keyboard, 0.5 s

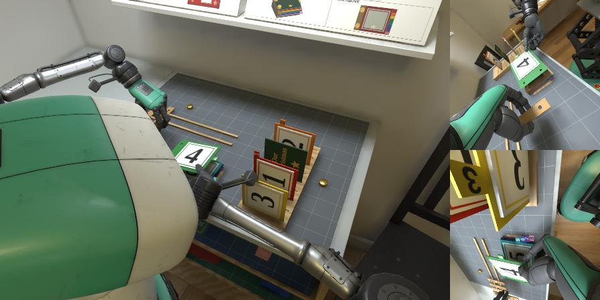R -98 576 497, -30 14 94, 11 99 -11, 0, tips 15 39 124, 16 54 125, 6 45 63, -10 43 56, -22 42 51. L -246 581 692, 0 100 0, -87 0 48, 20, tips 15 -28 124, 24 -64 125, 6 -63 125, -10 -42 58, -22 -41 53. Base. Camera 667, -4 71 70, 100 6 0

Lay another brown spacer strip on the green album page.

R> f17 s1 L> x15 thumb 1 -2 -1 ring 0 0 1
